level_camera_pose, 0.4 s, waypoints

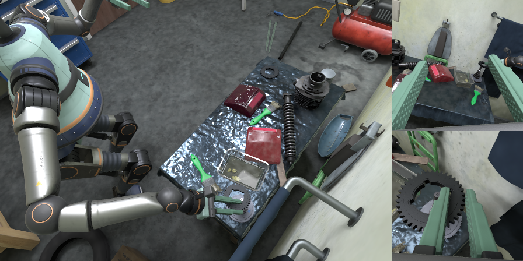R 39 749 176, 81 59 3, 4 0 -100, 20. L -275 462 844, 76 7 -65, -58 -39 -72, 80. Camera 905, -10 85 52, 99 12 0
R510687294581559503504500400020 L431616461576507435442461428080

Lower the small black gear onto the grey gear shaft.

R511687290581558503504500400000
